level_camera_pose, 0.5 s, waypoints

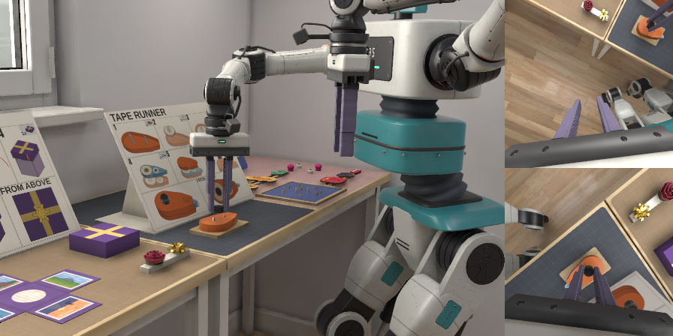R -70 360 1364, -1 100 0, -97 -1 -23, 23. L 168 176 1096, 0 100 0, -8 0 100, 38. Base. Camera 423, 0 19 98, 100 -2 0
R483590591499600500403499477023 L542544524500600500492500600038 B500500500

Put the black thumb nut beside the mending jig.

R506592595500600500401500511012
